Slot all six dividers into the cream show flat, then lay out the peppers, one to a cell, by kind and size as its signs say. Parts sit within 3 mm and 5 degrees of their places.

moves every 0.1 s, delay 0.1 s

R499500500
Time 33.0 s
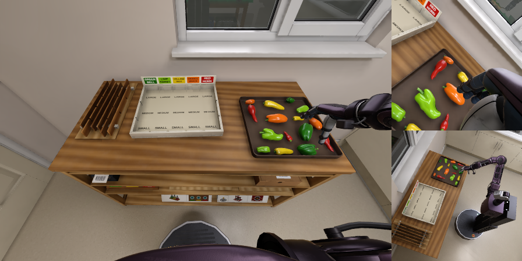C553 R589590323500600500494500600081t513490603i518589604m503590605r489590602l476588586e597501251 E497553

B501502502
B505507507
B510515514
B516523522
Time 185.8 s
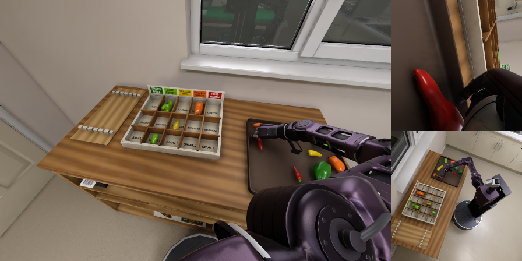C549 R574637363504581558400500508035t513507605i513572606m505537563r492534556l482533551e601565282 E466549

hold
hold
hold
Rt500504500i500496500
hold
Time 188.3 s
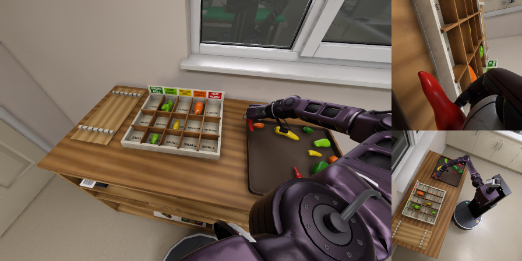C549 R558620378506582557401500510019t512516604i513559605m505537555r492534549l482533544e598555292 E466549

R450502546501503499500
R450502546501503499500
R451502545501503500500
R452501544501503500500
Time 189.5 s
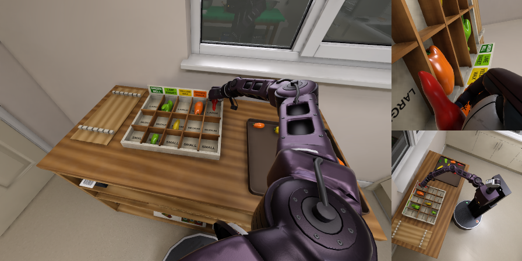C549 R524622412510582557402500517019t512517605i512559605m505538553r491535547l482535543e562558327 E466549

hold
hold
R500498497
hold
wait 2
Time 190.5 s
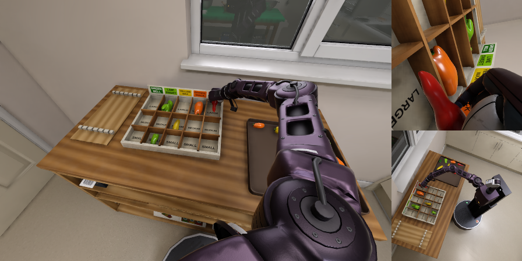C549 R524625411510582557402500517019t512517605i512559605m505538553r491535547l482535543e562559327 E466549

R499523499e494524498
R499523498500501500500e493523498
R499518498
R500513498
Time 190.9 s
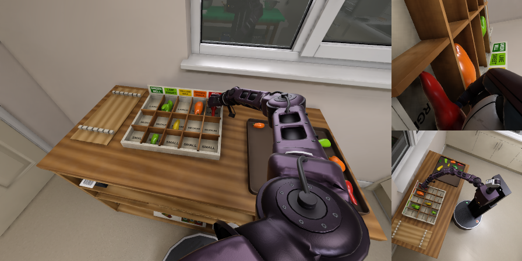C549 R523635411511582557402500518019t512517605i512559605m505538553r491535547l482535543e559568327 E466549

R499507498
hold
hold
R500498499
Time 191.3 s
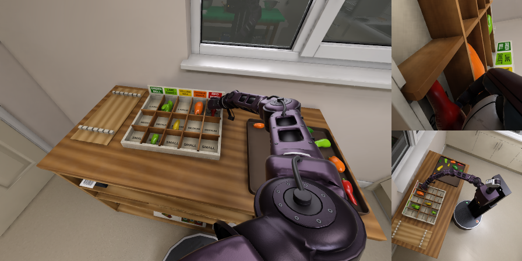C549 R523638411511582557402500518019t512517605i512559605m505538553r491535547l482535543e558571326 E466549

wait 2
Rt501507499i501494499
R499498499t500501500i500499500
R499497499t500498500i500502500
Rt500496500i500504500
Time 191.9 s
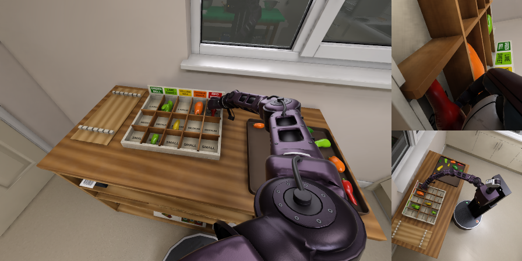C549 R524637411511582557402500518020t513516605i513560605m505538553r491535547l482535543e558571327 E466549

R500496498t500494500i500507500m500499502r500500501l500500501
R500493498m500500505r500499505l501497503
R500486498t500495500m500500506r500499504l500499503
R500477499m500500505l501499504
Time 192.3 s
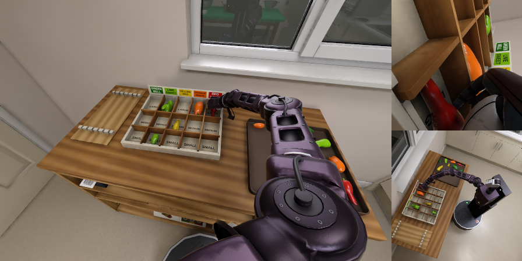C549 R523636411511582557402500518027t512512605i512566606m505537555r491535548l482535544e559570326 E466549

R501468497499501500500t500501500m500499504r500500502l500499503
R505463495498505500500m500499504l501499503
R516468488495513501500r500500502
R529479481491522503500r500500502
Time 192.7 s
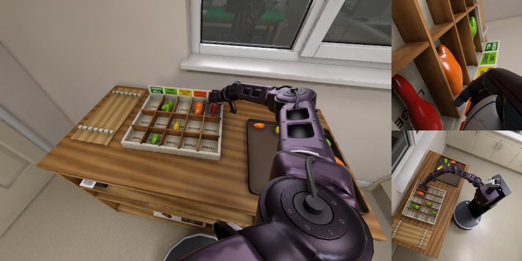C549 R525625410513582556402501521029t512510605i512567606m505537561r491534552l482533548e564561326 E466549

R538490475489529506500t500501500l500500501
R541497473488532507500r500500502l500500501
R543500473489534508500
R546500473489535509500
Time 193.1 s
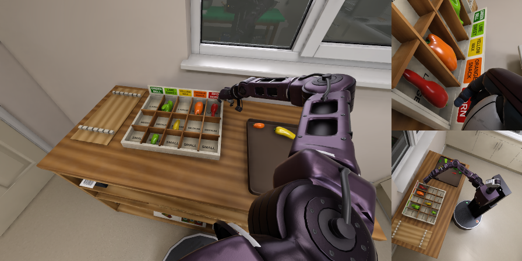C549 R539620401524590537416500554028t513511605i512567606m505536562r491534554l482533549e574550320 E466549

R548499472490536511500
R548499472492536512500
R549499472494536513500
R549500472495536513500e525509467
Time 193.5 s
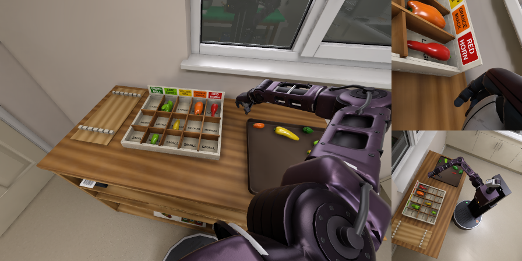C549 R558620390522597512452500588028t513511605i512567606m505536562r491534555l482533550e587553308 E466549

R546500473496533513500e521507469
R542500475498530512500e518505469
R532500480499524509500
R520500487500516506500
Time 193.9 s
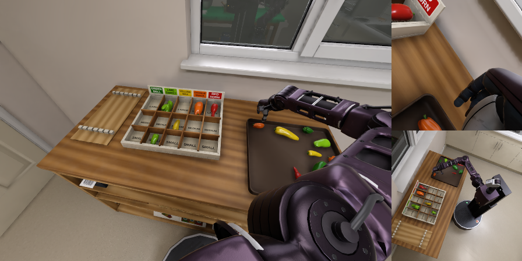C549 R577620379506600500497500600028t513511605i512567606m505536562r491534555l482533550e597556294 E466549

R509500493500508503500
R502500498
hold
R499500500
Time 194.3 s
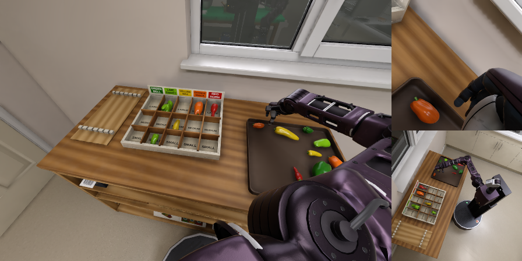C549 R583620375500600500512500599028t513511605i512567606m505536562r491534555l482533550e599557290 E466549

hold
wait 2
R498500500
hold
R498500500
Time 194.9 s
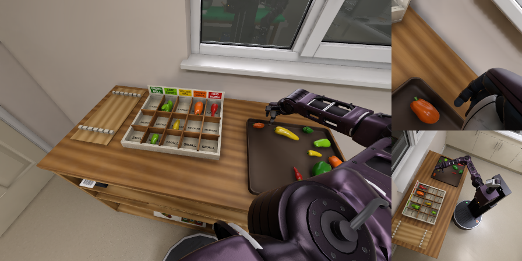C549 R582620375500600500512500599028t513511605i512567606m505536562r491534555l482533550e599557290 E466549

hold
hold
R497505502502501500500t500502500i500498500
R495511505504503500500t500505499i500495499
R492521509507505499500t500501500i500499500
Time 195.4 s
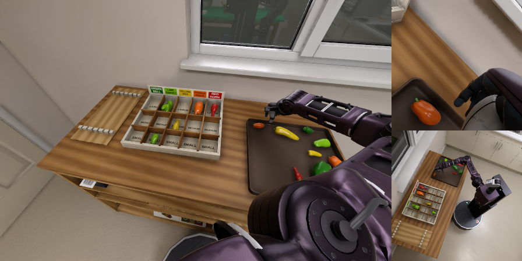C549 R582622376500600501513499599027t513512605i512566606m505536562r491534555l482533550e598557290 E466549

R491528511509506498500
R492529508507504498500t500499500e488497523
R495525504504502499500e488496521
R497521500e490496517
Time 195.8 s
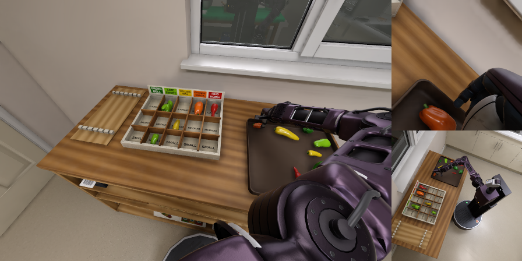C549 R579633380503599511519489598025t513513605i512566606m505536562r491534555l482533550e595557297 E466549

R498516499
R499510499
hold
hold
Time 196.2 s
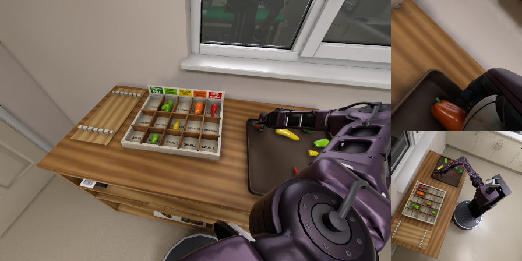C549 R579639380503599512520488597025t513513604i512566606m505536562r491534555l482533550e592556302 E466549

hold
Rt500505500i500494500
hold
Rt500505500i500494500
Rt500504500i500494500
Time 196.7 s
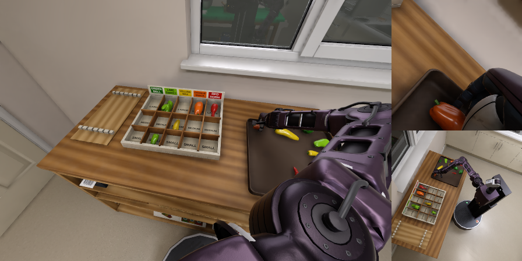C549 R579639380503599512520488597019t513517604i512561606m505536562r491534555l482533550e592556302 E466549

Rt500504500i500494500
Rt500504500i500494500
Rt500502500i501496499
Rt500506499i501492498m500500499r500500499l500500499
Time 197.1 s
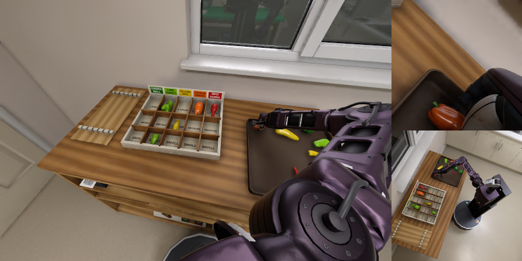C549 R579639380503599512520488597015t513519605i512557606m505536562r491534555l482533550e592556302 E466549

Rt501511497i502488496m500500497r500500497l501500498
Rt501512497
R499495499t501514497i502487497m500500497l501501498
R499487499m500500497r500500498l501500498
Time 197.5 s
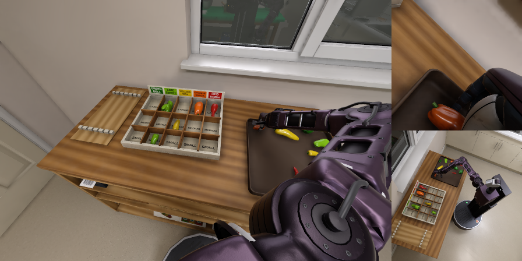C549 R579639380503599512520488597013t513520604i513555605m506537560r491534553l482533548e592556302 E466549

R498474499r500500498l500500498e509496489
R498462499m500500497r500500498l500500498
R490459497500495500500
R476467493499487500500m500500497r500500498l500500498
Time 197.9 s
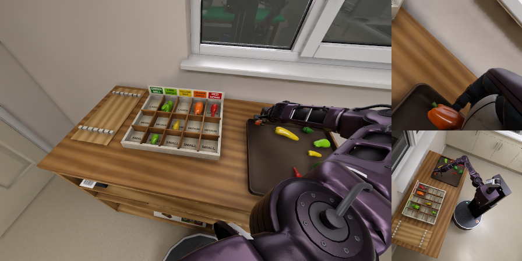C549 R578628380503599512519488597013t513521605i513556606m506537556r492534551l482533546e595555297 E466549

R460480488498479500500
R446492484498472500500
R438499481497467500500m500501499r500501498l500501499
R434502480497465500500
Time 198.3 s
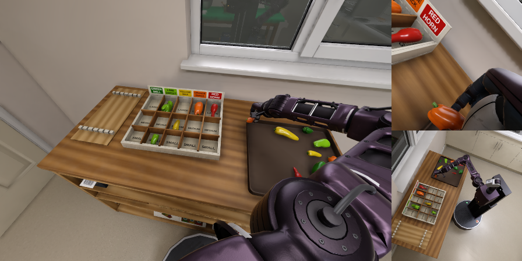C549 R561621375499600510488490599013t513521605i513556606m506537554r492534549l482533544e597553294 E466549

R434502481497465500500
R434502481498466500500
R433502480498465499500
R433503480498465498500
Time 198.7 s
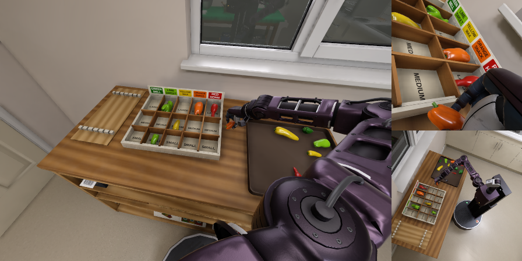C549 R535621367497600505443494582013t513521605i513556606m506538553r492535548l482534543e593553300 E466549

R433502480498465498500
R434502480498466498500
R438502481498468498500
R445502483499471499500
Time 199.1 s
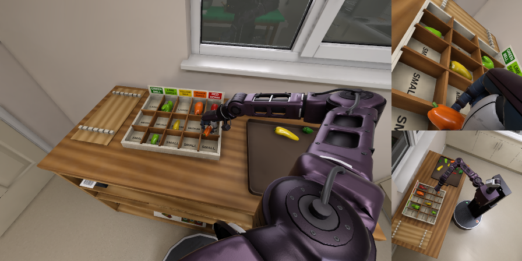C549 R508622359499600501411498545013t513521605i513556606m506538553r492535547l482534543e583555312 E466549

R458501487500477499500e472503522
R471500490500484499500e478500516
R484499494500492500500
R494500496500497500500
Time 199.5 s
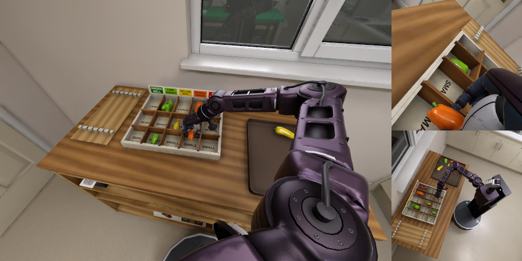C549 R493622354500600500402500518013t513521605i513556606m506538553r492535547l482534543e572556322 E466549

R499500498t502513497m500500499r500501499l500501499
hold
hold
R499504500
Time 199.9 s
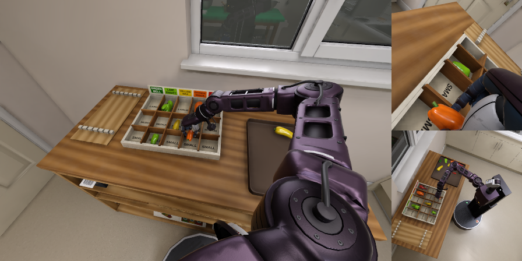C549 R492622354500600500401500517013t513521605i513556606m506538552r492536547l481535542e570556323 E466549

R499509500
R499516500500499500500
R500521500
R500524500
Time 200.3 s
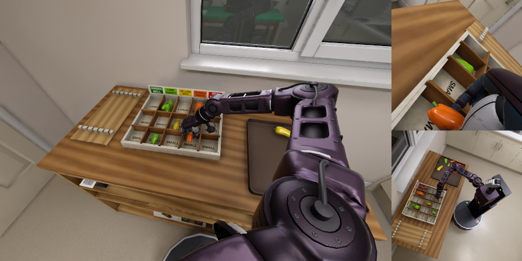C549 R492627354500600500401500516013t513521605i513556606m506538552r492536547l481535542e569557323 E466549

R499522500
R499518499
R499513499
R499507499
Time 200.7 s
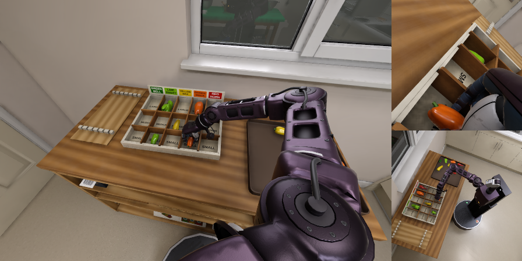C549 R492636354500600500401500516013t513521605i513556606m506538552r492536547l481535542e567561324 E466549

hold
hold
R500499499500499500500
hold
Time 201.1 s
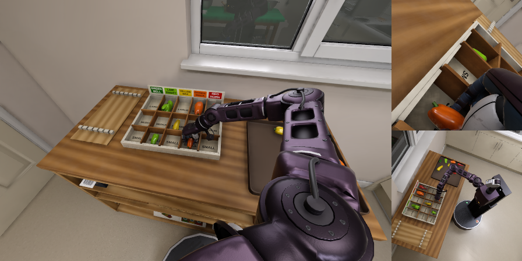C549 R492637354500600500401500516013t513521605i513556606m506538552r492536547l481535542e566562325 E466549

hold
hold
R499499499t501506499i501494499
R499498499t500499500i500499500
Rt500498500i500502500
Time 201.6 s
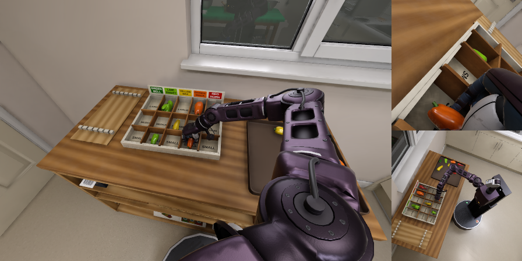C549 R492637354500600500401500515014t514520605i513556606m506538552r492536547l481535542e566562325 E466549

R500497499t500496500i500504500
R500496499t500493499i500509499m500499502r500500501l500500501
R499494499m500499506r500499505l501498504
R499489499t500498500i500504500m500499507r500499504l500499503
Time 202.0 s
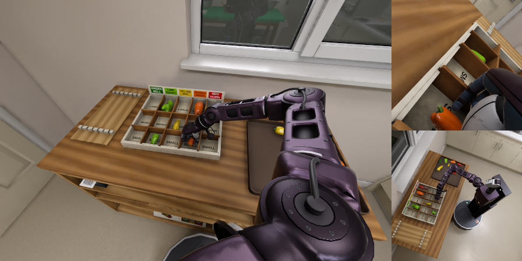C549 R492636354500600500401500515022t513515604i513562606m506537553r492536547l481535543e567561324 E466549

R499482499m500499506l501499505
R500473499t500502500i500499500m500500504r500498503l500499503
R501466498501497500500t499501500r500498503l500499503
R506469498502489500500m500501502l500499502
